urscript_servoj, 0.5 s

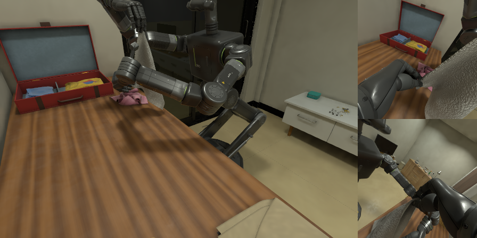R joints 109 7 -43 56 127 -101 -46, 465 29 387, -21 36 -91, -45 79 42, 0, tips 17 40 125, 22 54 126, 3 48 126, -13 47 121, -28 49 109. L joints 81 28 -50 73 114 -80 8, 538 30 171, -61 -49 -62, -64 77 1, 0, tips 16 -41 126, 22 -55 127, 4 -50 127, -12 -47 122, -27 -49 109. Torso joints 170. Base. Camera 789 854 471, -45 -74 -51, -85 52 0
servoj([1.9013, 0.1189, -0.7528, 0.9691, 2.2102, -1.7648, -0.8045]) # right
rq_move(255) # right
set_thumb([0.017, 0.040, 0.125]) # right
set_index([0.022, 0.054, 0.126]) # right
set_middle([0.003, 0.048, 0.126]) # right
set_ring([-0.013, 0.047, 0.121]) # right
set_little([-0.028, 0.049, 0.109]) # right
servoj([1.4217, 0.4810, -0.8742, 1.2730, 1.9977, -1.3934, 0.1383]) # left
rq_move(255) # left
set_thumb([0.016, -0.041, 0.126]) # left
set_index([0.022, -0.055, 0.127]) # left
set_middle([0.004, -0.050, 0.127]) # left
set_ring([-0.012, -0.047, 0.122]) # left
set_little([-0.027, -0.049, 0.109]) # left
set_torso([0.170])
set_base([0.000, 0.000, 0.0000])

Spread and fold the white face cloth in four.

servoj([1.9013, 0.1184, -0.7528, 0.9646, 2.2104, -1.7673, -0.8080]) # right
set_thumb([0.017, 0.057, 0.119]) # right
set_index([0.021, 0.045, 0.123]) # right
set_middle([0.004, 0.043, 0.124]) # right
servoj([1.4216, 0.4775, -0.8755, 1.2663, 1.9964, -1.3939, 0.1350]) # left
set_thumb([0.016, -0.060, 0.120]) # left
set_index([0.021, -0.044, 0.123]) # left
set_middle([0.005, -0.043, 0.124]) # left
set_little([-0.028, -0.049, 0.109]) # left
set_base([-0.003, 0.114, -0.1443])
